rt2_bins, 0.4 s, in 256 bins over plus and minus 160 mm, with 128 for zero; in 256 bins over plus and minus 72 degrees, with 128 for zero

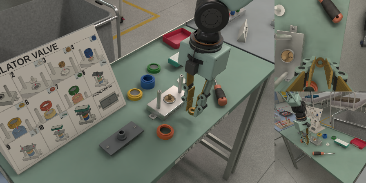R 737 438 62, 1 0 -100, -100 1 -1, 26. Camera 379 1066 736, 53 -54 -66, -71 -70 0

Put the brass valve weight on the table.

0 119 128 106 128 128 128 255
